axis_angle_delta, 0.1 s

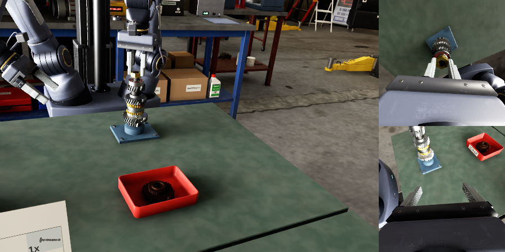R 439 -259 966, 27 72 -64, 94 -35 0, 105. L 452 3 1023, 0 0 -100, -55 -83 0, 29. Base. Camera 1486 -346 1362, -79 43 -43, 43 90 10

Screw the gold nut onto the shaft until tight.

right position: 0.0 0.0 0.0; rotation: -1.00 -0.10 0.01 0.1
left position: -0.1 0.0 -0.7; rotation: 0.00 0.00 -1.00 12.5; gripper: 0.0
base: 0.0 0.0 0.0
